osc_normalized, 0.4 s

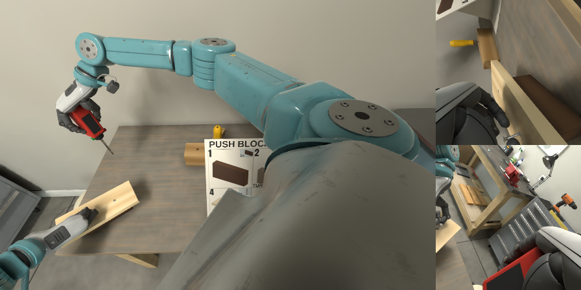R 618 -155 272, 5 5 -100, 43 90 7, 29, tips -9 24 120, 23 62 124, 7 73 126. L 530 29 95, 72 -22 -66, 31 95 2, 9, tips 18 -30 107, 18 -64 108, 7 -43 74. Base. Head -55 49. Camera 91 -64 627, 37 -54 -76, -82 -57 0

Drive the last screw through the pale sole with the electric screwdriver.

[0.000, 0.000, 0.000, 0.000, 0.000, 0.000, 0.70, 0.000, 0.000, 0.000, 0.000, 0.000, 0.000, 0.000, 0.000, 0.000, -0.115, 0.039, 0.095, 0.000, 0.000, 0.000, 0.80, 0.000, 0.000, 0.000, 0.000, 0.000, 0.000, 0.000, 0.000, 0.000, 0.000, 0.000, 0.000, 0.000, 0.000]
